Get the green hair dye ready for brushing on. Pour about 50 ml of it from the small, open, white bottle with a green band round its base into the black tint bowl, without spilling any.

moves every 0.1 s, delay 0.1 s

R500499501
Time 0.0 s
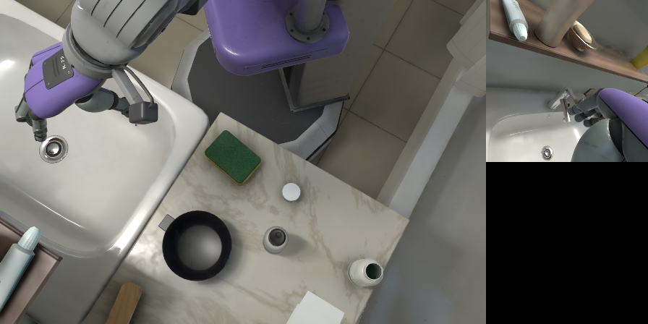C575 R451641301500600500403500475093t515490622i521603619m504605623r487605619l472601598e480608330

R503501500499499499500
R508503497498498498500
R516507493497495497500
R526511488495492495500
R535515484493489493500
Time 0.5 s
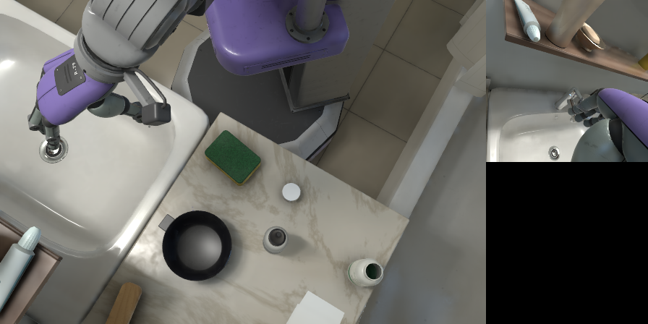C575 R455643298503600497404502471093t515490622i521603619m504605623r487605619l472602598e482609330

R541518481491487491500
R544520480490485490500
R544519480490484490500
R543519480490484490500
R541519480490485490500
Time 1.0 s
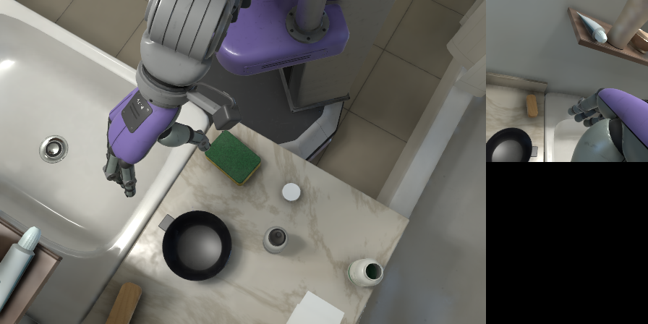C575 R477653288520597485415510448093t515490622i521603619m504605623r487605619l472602598e490617333

R539518480490485489500
R539519480490484489500
R540519480490484489500
R540519480490485489500
R541520480490485489500
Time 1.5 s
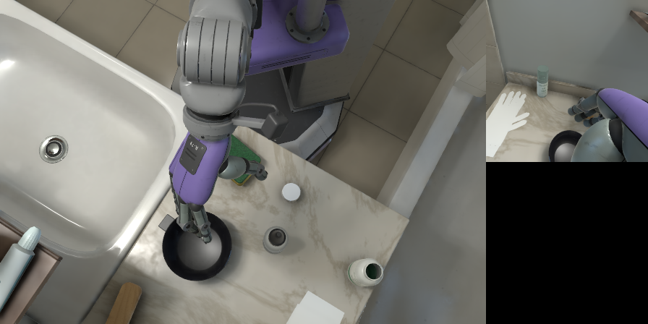C575 R499663277541589479435513425093t515490622i521603619m504605623r487605619l472602598e494629332

R543521480489485489500
R546522480489486489500
R547523480490487489500
R548524481491488490500
R548524482491489491500
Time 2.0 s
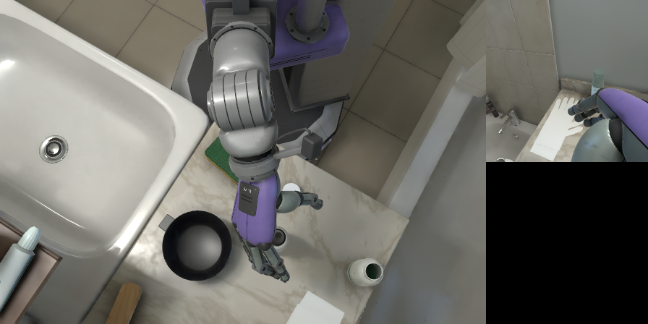C575 R523674266562576478457509410093t515490622i521603619m504605623r487605619l472602598e500644328

R547525484492490491500
R545528486492491492500
R537528489493493493500
R529526493495495495500
R519522496497496497500
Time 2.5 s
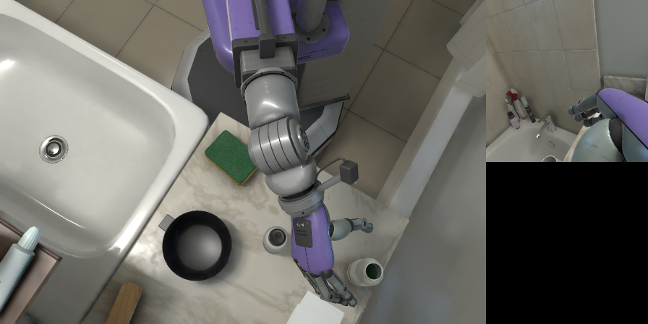C575 R545687259574564481473502404093t515490622i521603619m504605623r487605619l472602598e509662321

R511517498498498498500
R504510499
R501504500499500499500
hold
hold
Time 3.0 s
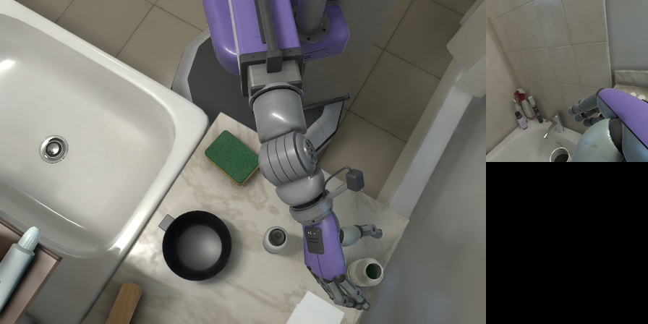C575 R550694258576562481476500403093t515490622i521603619m504605623r487605619l472602598e512670320

hold
R499499501
hold
R498498502
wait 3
R500504501t500502500i500498501m500498500r500498500l500499501
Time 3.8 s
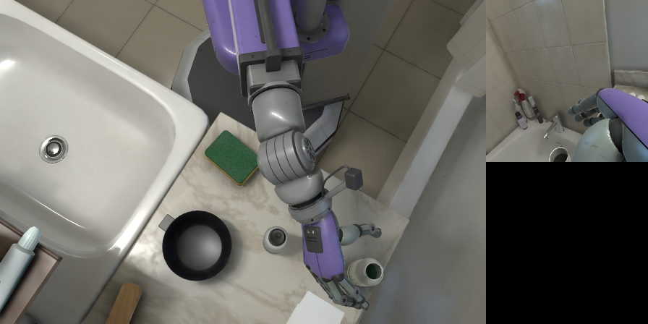C575 R550693258576562481476500403093t515490622i521603619m504605623r487605619l472602598e512670320

R500511501t500503500m500499500r500495500l500497502
R501520500t500514502i500494502m500496501r500494500l500496502
R501526499t500502500i500498501m500497500r500499500l500499501
R502528500t500502499i500497501m500496500r500498500l500498501
R504528500t500501499i500495501m500496499r500496500l500498501
